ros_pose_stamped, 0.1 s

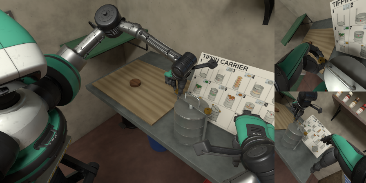R 651 38 278, 8 38 -92, 20 90 39, 96, tips 15 -12 123, 21 106 124, 4 106 125, -13 107 122, -28 104 102. L 504 343 207, -1 4 -100, 25 -97 -4, 17, tips 15 -31 123, 24 -63 125, 5 -63 124, -9 -40 63, -21 -40 56. Base. Camera 483 -313 706, -19 78 -60, 98 16 -10
right_pose: {position: {x: 0.6512, y: 0.0380, z: 0.2776}, orientation: {x: 0.105, y: 0.975, z: 0.196, w: 0.021}}
right_gripper: {position: 0.0960}
right_thumb: {thumb_x: 0.0150, thumb_y: -0.0121, thumb_z: 0.1230}
right_index: {index_x: 0.0211, index_y: 0.1057, index_z: 0.1242}
right_middle: {middle_x: 0.0040, middle_y: 0.1063, middle_z: 0.1253}
right_ring: {ring_x: -0.0125, ring_y: 0.1067, ring_z: 0.1216}
right_little: {little_x: -0.0281, little_y: 0.1044, little_z: 0.1022}
left_pose: {position: {x: 0.5044, y: 0.3428, z: 0.2073}, orientation: {x: -0.992, y: -0.124, z: 0.001, w: 0.020}}
left_gripper: {position: 0.0170}
left_thumb: {thumb_x: 0.0153, thumb_y: -0.0313, thumb_z: 0.1233}
left_index: {index_x: 0.0237, index_y: -0.0633, index_z: 0.1252}
left_middle: {middle_x: 0.0050, middle_y: -0.0632, middle_z: 0.1243}
left_ring: {ring_x: -0.0095, ring_y: -0.0402, ring_z: 0.0633}
left_little: {little_x: -0.0208, little_y: -0.0396, little_z: 0.0563}
base: {forward: 0.0000, left: 0.0000, turn_left: 0.000}

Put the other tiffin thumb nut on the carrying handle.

right_pose: {position: {x: 0.6510, y: 0.0377, z: 0.2777}, orientation: {x: 0.105, y: 0.975, z: 0.196, w: 0.021}}
right_thumb: {thumb_x: 0.0149, thumb_y: -0.0120, thumb_z: 0.1231}
right_index: {index_x: 0.0211, index_y: 0.1056, index_z: 0.1243}
right_ring: {ring_x: -0.0126, ring_y: 0.1067, ring_z: 0.1216}
left_pose: {position: {x: 0.5038, y: 0.3445, z: 0.2078}, orientation: {x: -0.998, y: 0.062, z: -0.003, w: 0.019}}
left_gripper: {position: 0.0023}
left_thumb: {thumb_x: 0.0169, thumb_y: -0.0523, thumb_z: 0.1159}
left_index: {index_x: 0.0218, index_y: -0.0498, index_z: 0.1213}
left_middle: {middle_x: 0.0055, middle_y: -0.0515, middle_z: 0.1195}
left_ring: {ring_x: -0.0095, ring_y: -0.0403, ring_z: 0.0610}
left_little: {little_x: -0.0205, little_y: -0.0400, little_z: 0.0542}
